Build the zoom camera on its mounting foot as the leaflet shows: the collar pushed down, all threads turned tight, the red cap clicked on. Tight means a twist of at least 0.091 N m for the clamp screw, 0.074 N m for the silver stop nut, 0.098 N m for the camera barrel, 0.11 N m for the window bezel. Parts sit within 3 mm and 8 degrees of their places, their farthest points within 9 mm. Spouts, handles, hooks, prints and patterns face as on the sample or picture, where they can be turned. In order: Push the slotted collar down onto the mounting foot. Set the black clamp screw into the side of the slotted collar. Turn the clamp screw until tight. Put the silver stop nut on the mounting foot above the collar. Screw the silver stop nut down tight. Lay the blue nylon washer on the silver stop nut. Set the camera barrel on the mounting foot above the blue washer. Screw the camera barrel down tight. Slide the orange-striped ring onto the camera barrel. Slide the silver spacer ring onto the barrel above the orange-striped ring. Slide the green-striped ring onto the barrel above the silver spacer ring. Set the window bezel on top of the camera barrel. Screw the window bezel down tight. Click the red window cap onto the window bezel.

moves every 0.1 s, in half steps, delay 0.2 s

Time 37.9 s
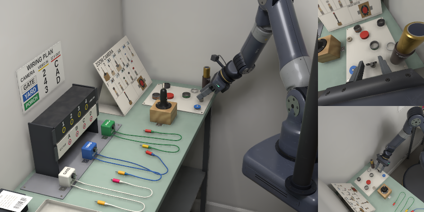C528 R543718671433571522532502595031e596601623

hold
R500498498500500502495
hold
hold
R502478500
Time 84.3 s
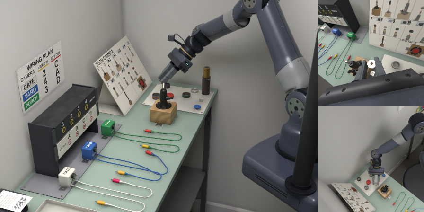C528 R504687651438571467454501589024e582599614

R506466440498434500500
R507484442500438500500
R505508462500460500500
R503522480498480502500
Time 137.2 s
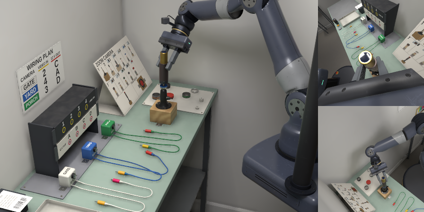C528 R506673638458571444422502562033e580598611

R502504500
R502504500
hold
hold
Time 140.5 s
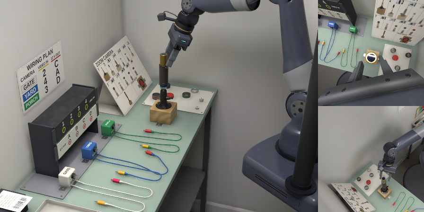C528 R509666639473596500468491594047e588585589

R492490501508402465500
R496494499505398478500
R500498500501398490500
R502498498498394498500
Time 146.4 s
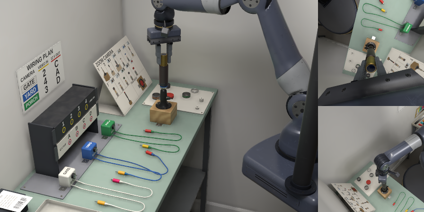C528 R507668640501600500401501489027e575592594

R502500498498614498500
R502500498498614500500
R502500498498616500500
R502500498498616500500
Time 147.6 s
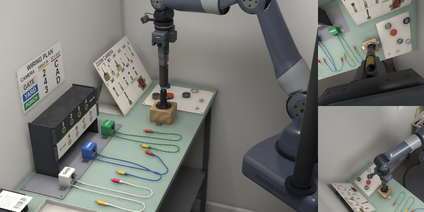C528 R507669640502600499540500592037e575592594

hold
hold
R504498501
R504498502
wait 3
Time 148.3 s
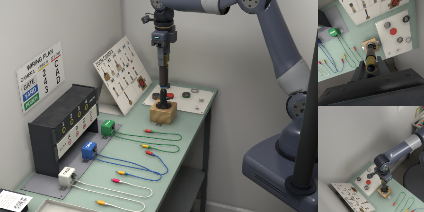C528 R507669640502600499541500591038e575592594

R502498498500464500500
R502498498498426500500
R502498498498404500500
R504500501500392502500
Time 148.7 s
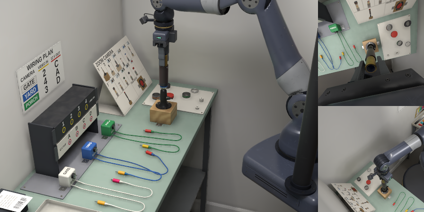C528 R507668640503600499514501599038e575593594

R502498500500386502500
R502498500500384500500
R502498500500386500500
R502498498498386500500
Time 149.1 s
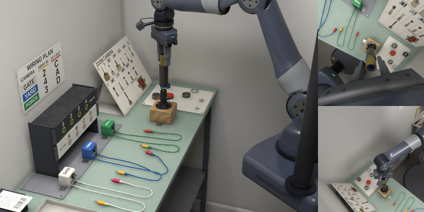C528 R507668640502600499435502576038e575592594

R502498498498386500500
R502500500500386500500
R502500500500386502500
R502498500498386502500
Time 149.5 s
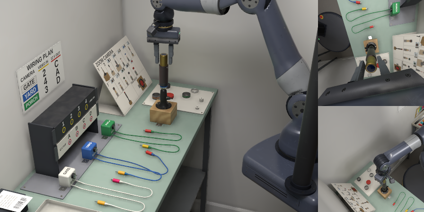C528 R507669640502600499400502500038e575593594

R504498501500386500500
R504498499500386500500
R502498498500386500500
R502498500500386500500
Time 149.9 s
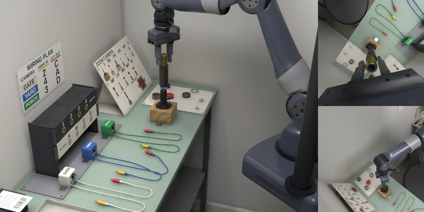C528 R507669640502600499435501424038e575592594

R502498500500384500500
R502498500498384500500
R502500500498386500500
R502500498500386500500
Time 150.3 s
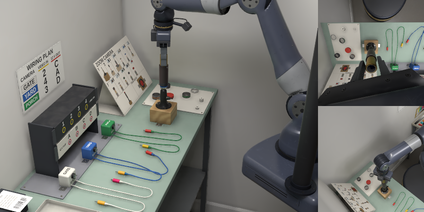C528 R507668640502600499517498401038e575593594

R502498498500386502500
R502498500500386502500
R504498501500386500500
R502498498500386500500
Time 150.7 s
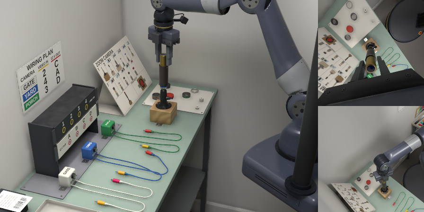C528 R507669640502600499586498449038e575592594

R502498498500386500500
R502498500500388500500
R502498500498400500500
R502498500498416500500
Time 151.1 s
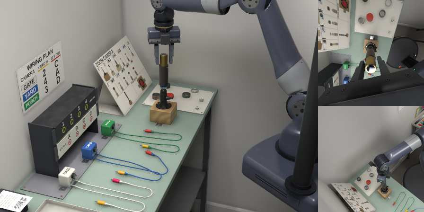C528 R507668640502600499595498532038e575592594

R502500500500444502500
R502498500500468502486
R502498500500486500500
hold
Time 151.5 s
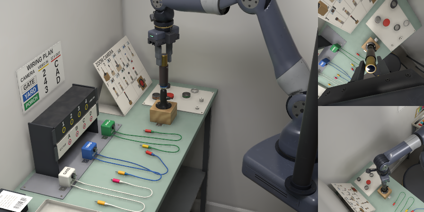C528 R507668640502600499570499571032e575592594

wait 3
R504500501500500500495
hold
hold
R504500501500536500500
R504500501500576500500
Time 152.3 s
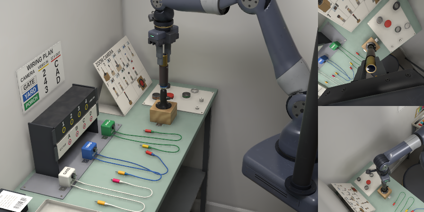C528 R507668640502600499570499572027e575593594

R504500501502598500500
R504500501502608500500
R504500501502616500500
R504500501502616498500
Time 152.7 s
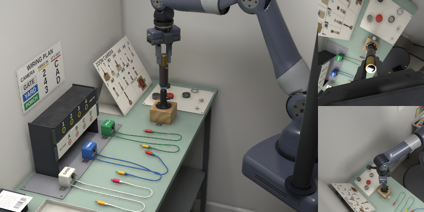C528 R507668640502600498597498523027e575592594

R504500501502616498500
R504500501502614498500
R504500501500614498500
R504500501500614498500
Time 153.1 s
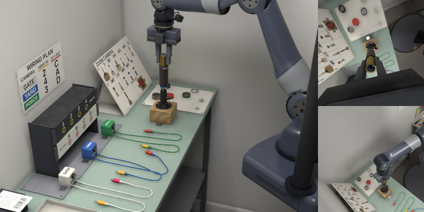C528 R507669640501600498580498439027e575592594

R504500501500616498500
R504500501500614498500
R504500501501614496500
R504500501501616496500
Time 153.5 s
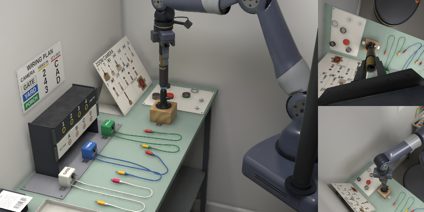C528 R507669640501600499505499400027e575592594

R504500501500616498500
R504500501500614498500
R504500501500614498500
R504500501500614498500
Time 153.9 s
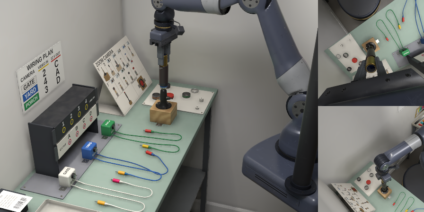C528 R507669640501600499427500432027e575592594

R504500501500616498500
R504500501498614498500
R504500501498612498500
R504500501500614498500
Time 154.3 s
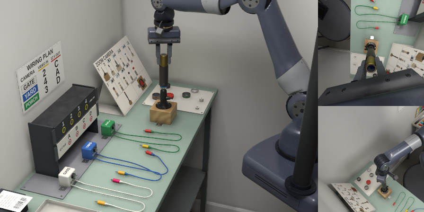C528 R507669640502600499401502512027e575592594

R504500501500616498500
R504500501500614500500
R504500501500614500500
R504500501500614500500
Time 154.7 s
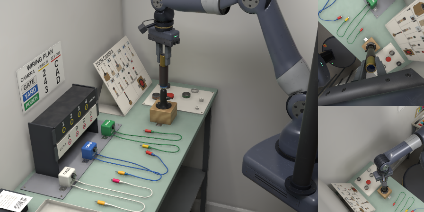C528 R507669640502600499444501583027e575592594

R504500501500602500500
R504500501500582500500
R504500501500556500500
R504500501500532500511
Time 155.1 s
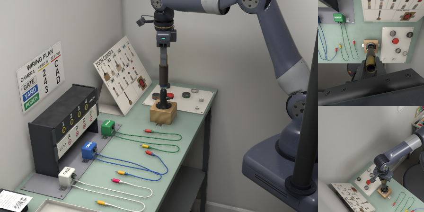C528 R507669640502600499520500598027e575592594

R504500501500514500500
hold
hold
hold
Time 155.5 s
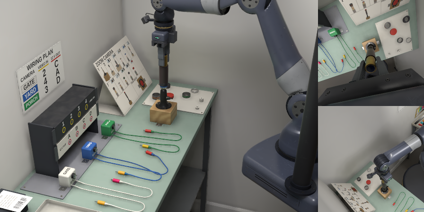C528 R507669640502600499541500591038e575592594

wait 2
R502498498500464500500
R502498498500426500500
R502498500498402500500
R502498500498392500500
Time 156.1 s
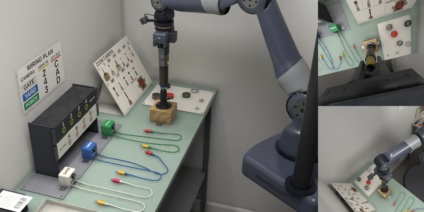C528 R507669640502600499514500599038e575592594

R502500500500388500500
R502498498500386502500
R502498498500386502500
R504498501500386500500
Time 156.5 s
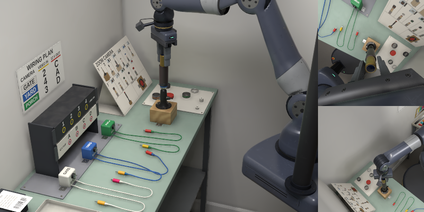C528 R507669640502600499436502577038e575592594

R502498500500386500500
R502498500498384500500
R502498500498386500500
R502500500500384500500
